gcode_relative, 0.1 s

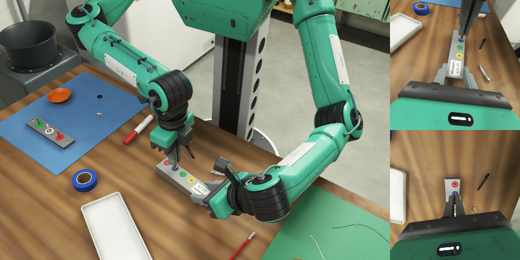R 610 141 59, 0 0 -100, -100 5 0, 5. L 640 238 22, -18 -77 -61, -97 23 0, 40. Camera 1120 484 734, -63 -35 -69, -49 87 0

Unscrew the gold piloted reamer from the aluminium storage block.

T1 G91 G1 X0.0 Y0.0 Z0.0 A0.4 B0.1 C11.9 S0.4
T2 G91 G1 X0.0 Y0.1 Z0.0 A0.0 B0.0 C0.0 S29.6
